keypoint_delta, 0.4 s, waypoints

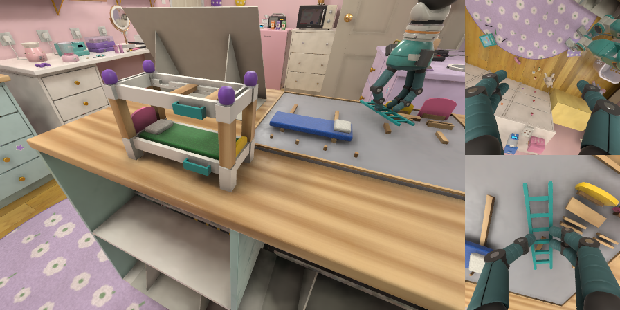R 401 195 505, 0 100 1, 100 0 5, 22, tips 0 -20 146, 12 19 147, -12 19 147. L -409 -43 -232, 0 100 0, 100 0 -7, 112, tips 0 66 145, 12 -64 147, -12 -64 147. Base. Head -46 35. Camera 1054, 0 57 82, 100 0 0

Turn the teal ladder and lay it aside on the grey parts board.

R527500467520500486483499510t500513496i500490496m500491497 L500500500505500500496500500t500500500i500499500m500499500 B500500500
